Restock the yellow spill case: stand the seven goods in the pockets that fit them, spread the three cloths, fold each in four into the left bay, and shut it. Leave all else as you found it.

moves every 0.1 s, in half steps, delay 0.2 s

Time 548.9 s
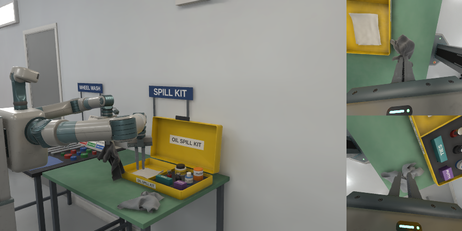C509 R455632618500600500597500523019e449558533 L399612681500600496452497412003e333558736

L494490505503498500500
hold
hold
hold
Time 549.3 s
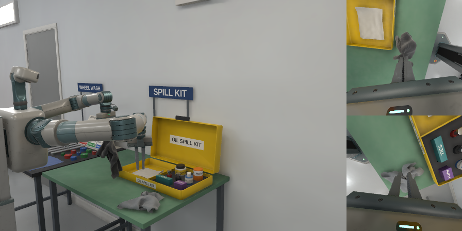C509 R455632618500600500597500523019e449558533 L397608684500600500455500411003e332554737

L496498499
hold
hold
hold
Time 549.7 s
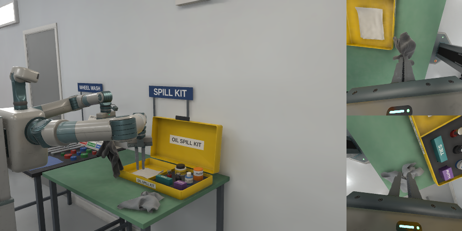C509 R455632618500600500597500523019e449558533 L397608684500600500455500411003e332554737

hold
hold
hold
hold
